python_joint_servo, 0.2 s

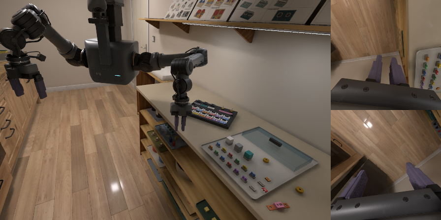R joints 136 5 -132 71 -74 55 145, 565 -113 279, 0 0 -100, 0 100 0, 94. L joints 143 75 -140 104 -82 6 127, 445 503 116, 16 3 -99, -21 98 0, 22. Torso joints 600. Base. Camera 1123 503 572, -88 -9 -47, -13 99 5
right.servo_j([2.373, 0.092, -2.310, 1.231, -1.295, 0.952, 2.534])
right.gripper.move(0.094)
left.servo_j([2.496, 1.314, -2.436, 1.813, -1.423, 0.113, 2.209])
left.gripper.move(0.022)
torso.move(0.600)
base.move(0.000, 0.000, 0.000)

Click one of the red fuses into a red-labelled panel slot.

right.servo_j([2.373, 0.091, -2.311, 1.230, -1.295, 0.953, 2.533])
left.servo_j([2.504, 1.382, -2.416, 1.690, -1.431, 0.037, 2.121])
